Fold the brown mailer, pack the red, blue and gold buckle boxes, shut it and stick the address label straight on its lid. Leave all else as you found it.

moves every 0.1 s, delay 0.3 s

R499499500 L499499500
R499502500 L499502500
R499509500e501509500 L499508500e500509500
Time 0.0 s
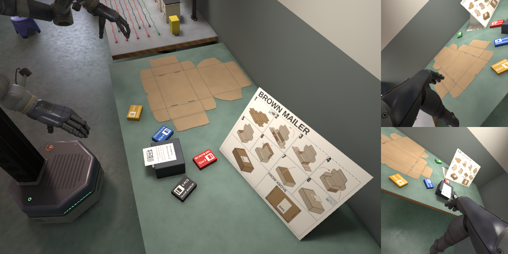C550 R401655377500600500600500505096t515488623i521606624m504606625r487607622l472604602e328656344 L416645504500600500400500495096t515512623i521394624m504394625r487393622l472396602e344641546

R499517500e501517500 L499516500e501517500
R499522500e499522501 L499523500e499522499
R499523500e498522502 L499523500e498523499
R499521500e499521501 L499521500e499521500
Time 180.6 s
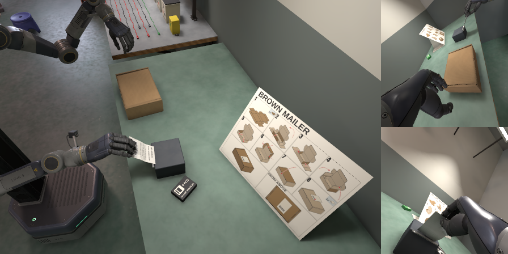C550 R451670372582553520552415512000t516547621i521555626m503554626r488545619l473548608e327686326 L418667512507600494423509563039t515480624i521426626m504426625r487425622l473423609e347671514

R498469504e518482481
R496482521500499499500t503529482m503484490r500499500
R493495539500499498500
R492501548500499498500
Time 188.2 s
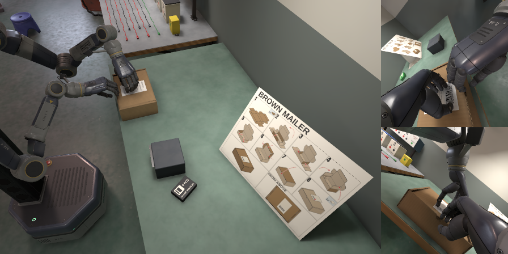C550 R412689458544586526574449545013t515532624i521561625m504559624r487562622l472564609e358691363 L426687466501600500442500581039t515481624i522427625m504426625r487425622l473423609e352679496

L491501498500503500500
Rm500511505 Lm499499501
hold
Rm499512505 L501501500
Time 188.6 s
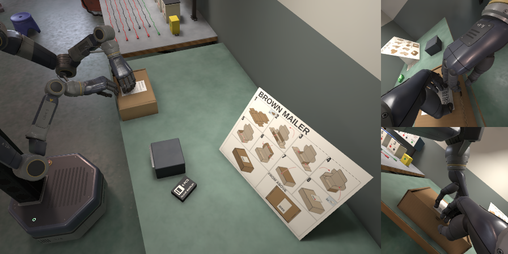C550 R412688458542587525575451545012t515532624i521561625m504557625r487562622l472564609e359691363 L422687465501600500445500584039t515481624i522427625m504426625r487425622l473423609e350681497

Rm499513505
R503508501 L502496501t500505500i499494500m500492500r500495500l500495500
R502497500m499513505 L503483504m500491500
R500483494t500494500i500506500m500511501r500506500l500506500 L501473512499498500500t500506500i500494501r500494500l500494500
R494474477m500502497e500499491 L493475527499492499500t500505500i500495501m501497500r500495500l500496500
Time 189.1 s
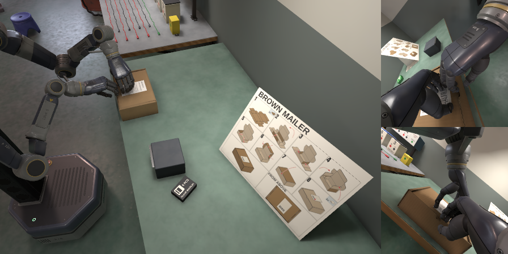C550 R412689458541588524575452545017t515532624i521561625m504566628r487562622l472564609e359690363 L422686465501600500445500584042t515482624i521425625m503425626r487424622l473422610e351680497

R494474463500501501500m501496496r500505500l500505500e493502483 L487481539499488498500t500506500i500494500m501496500r500494500l500495500
R503480458499502502500t500494500i500506500m501498496r500506500l500506500e494500483 L486484544498487498500t500505500i500495500r500495500l500498500
R513485458498502503500t500495500i500506500r500506500l500506500 L487485545498487499500t500505500i500495500m500496500r500495500l500496499
R518486458498502504500t500492500i500508500m500506499r500508500l500508500 L488486545499486499500t500505500i500495500m500495500r500495500
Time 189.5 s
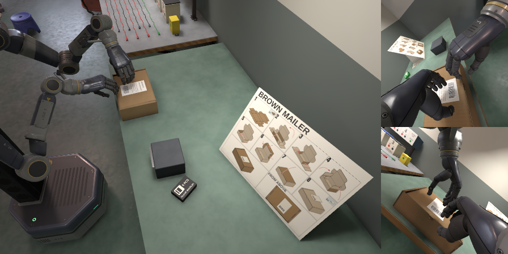C550 R411680449540589524577454545028t515527624i521567625m504572627r487567622l472569609e359690360 L421676477502600499437502578057t515489624i521417626m504417625r487417622l473414610e351678502

R519486458498503504500t500495500i500505500m500504500r500505500l500505500 L488485544499486499500t500506500i500495500m500495500r500495500l500497499
R518486457497503504500t500491500i500508500m500508500r500508500l500507500 L487485544499487498500t500506500i500495500m500494500r500495500l500496499e487493522
R517486457497503504500t500495500i500505500m500504500r500504500 L487485544499487498500t500506500i500495500m500495500r500495500e483491527
R517486458498502504500t500490500i500509500m500509500r500509500l501507500 L487485544499486499500t500505500i500495500m500495500r500495500l500496499e482489527
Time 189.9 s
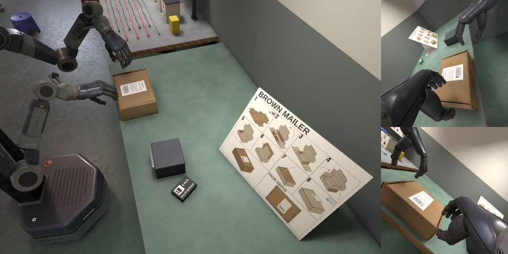C550 R418674430536591520580459543041t515519624i521575625m504575625r487576622l472577609e358689353 L416670497505600497422506562069t515495624i521411626m504411625r487410622l473411609e347677508

R514488465499502503500l501504500 L489487536499489499500r500496500l500496498e487491519
R508494481 L494493518499494499500m500498500l500496498
R502499494l500503500 L498498504
Ll499497499
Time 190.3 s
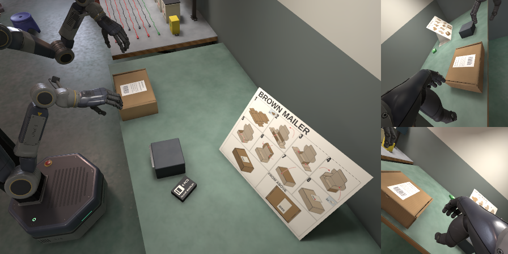C550 R426668413531594516584465542059t514510625i521584625m504584625r487584622l473585609e361685345 L411663516508600496412509546082t515502624i521405626m504405625r487404622l472405607e339673518

hold
hold
hold
hold
